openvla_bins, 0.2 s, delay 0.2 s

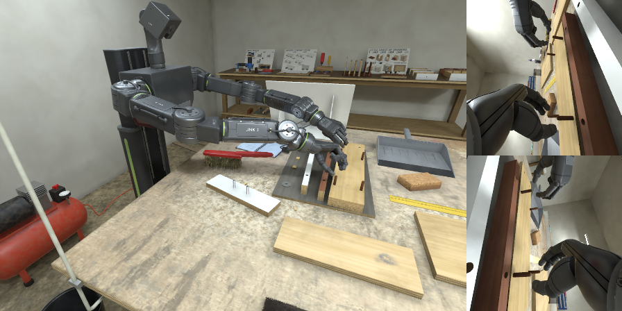R 324 44 748, 46 88 -12, 87 -43 22, 26, tips 12 20 104, 20 59 105, 5 58 105, -8 34 56, -18 34 49. L 413 -47 923, 70 65 31, -21 -23 95, 24, tips 13 -21 105, 20 -58 106, 5 -58 105, -8 -34 55, -18 -32 50. Base. Camera 476, -3 -89 -45

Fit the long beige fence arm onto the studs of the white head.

128 129 128 128 128 128 83 128 128 128 128 128 128 128 128 128 128 128 128 128 128 128 128 128 128 128 128 128 77 128 128 128 128 128 128 128 128 128 128 128 128 128 128 128 128 128 128
